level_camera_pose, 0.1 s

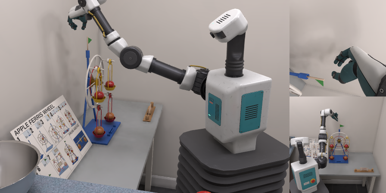R -322 149 1411, -3 75 66, -100 -8 4, 23, tips 15 28 124, 23 66 125, 6 65 125, -10 40 66, -22 39 59. Base. Camera 738, 1 34 94, 100 -4 0
R419537603497575566400492504023t500500500i500500500m500500500r500500500l500500500 B500500500

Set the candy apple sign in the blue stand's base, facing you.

R419537603497575566400492505023i501500501l501500499 B496500478
